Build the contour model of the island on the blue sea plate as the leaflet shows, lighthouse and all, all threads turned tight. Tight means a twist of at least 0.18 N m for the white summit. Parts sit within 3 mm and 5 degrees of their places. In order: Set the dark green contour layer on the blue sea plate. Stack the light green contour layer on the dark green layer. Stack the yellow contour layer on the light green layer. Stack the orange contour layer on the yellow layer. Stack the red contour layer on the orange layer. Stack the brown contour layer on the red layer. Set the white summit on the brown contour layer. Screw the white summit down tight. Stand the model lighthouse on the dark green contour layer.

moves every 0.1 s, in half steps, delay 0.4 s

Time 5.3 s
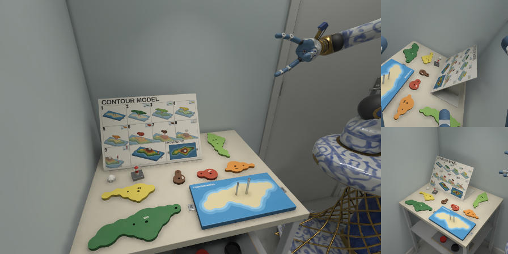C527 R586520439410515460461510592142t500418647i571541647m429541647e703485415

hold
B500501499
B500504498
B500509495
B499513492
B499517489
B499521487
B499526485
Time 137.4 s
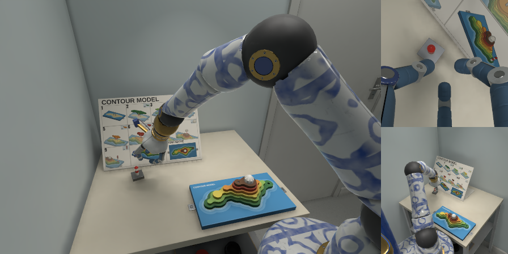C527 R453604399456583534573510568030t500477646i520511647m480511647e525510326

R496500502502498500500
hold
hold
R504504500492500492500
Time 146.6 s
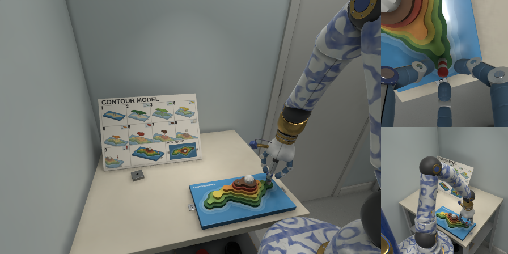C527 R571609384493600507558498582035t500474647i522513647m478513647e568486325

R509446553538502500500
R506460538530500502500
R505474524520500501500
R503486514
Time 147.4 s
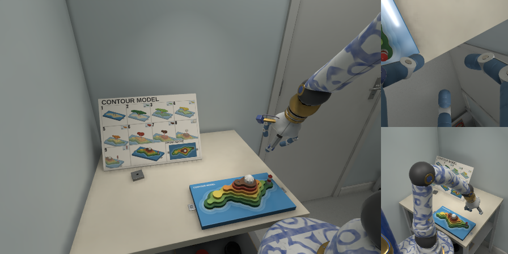C527 R574589400493589545559467574058t500463646i532518647m468519647e583481309

hold
hold
hold
hold
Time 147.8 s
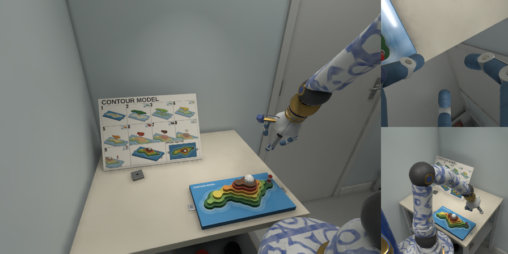C527 R574589401493588546559466574058t500463646i532518647m468519647e583481309

hold
hold
hold
hold
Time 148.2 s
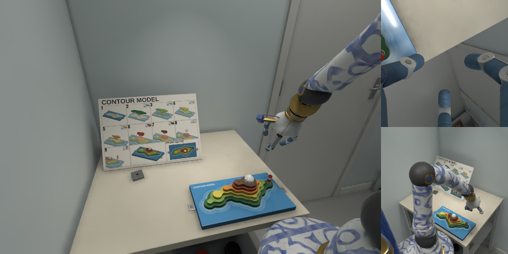C527 R574589401493588546559467574058t500463646i532518647m468519647e583481309

hold
hold
hold
hold
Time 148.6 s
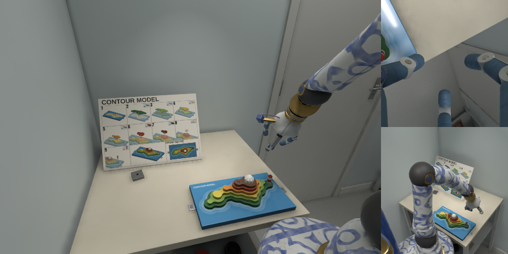C527 R574589401493588546559467574058t500463646i532518647m468519647e583481309

done
